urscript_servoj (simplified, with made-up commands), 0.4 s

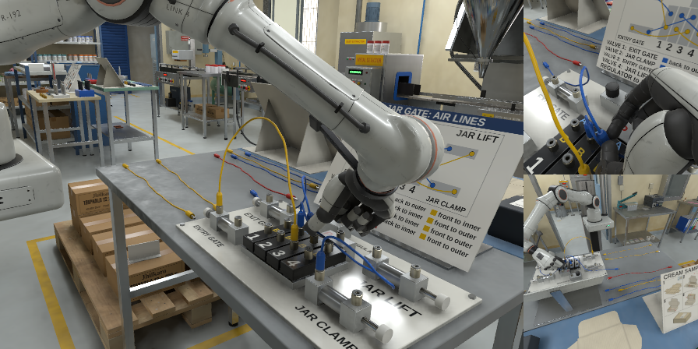R joints 55 67 57 16 98 -107, 536 -382 75, -18 56 -81, 96 29 -2, 0, tips 24 53 154, 26 79 157, 9 64 89, -14 61 79, -31 59 72. Torso joints 582. Base. Camera -2 -849 390, 63 72 -29, 76 -65 2
servoj([0.9676, 1.1724, 0.9886, 0.2717, 1.7155, -1.8690])
rq_move(255)
set_thumb([0.024, 0.053, 0.154])
set_index([0.026, 0.079, 0.157])
set_middle([0.009, 0.064, 0.089])
set_ring([-0.014, 0.061, 0.079])
set_little([-0.031, 0.059, 0.072])
set_torso([0.582])
set_base([0.000, 0.000, 0.0000])

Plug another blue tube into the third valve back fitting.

servoj([0.9700, 1.2036, 0.9677, 0.2761, 1.7100, -1.8743])
set_thumb([0.026, 0.066, 0.147])
set_index([0.029, 0.065, 0.148])
set_ring([-0.015, 0.061, 0.079])
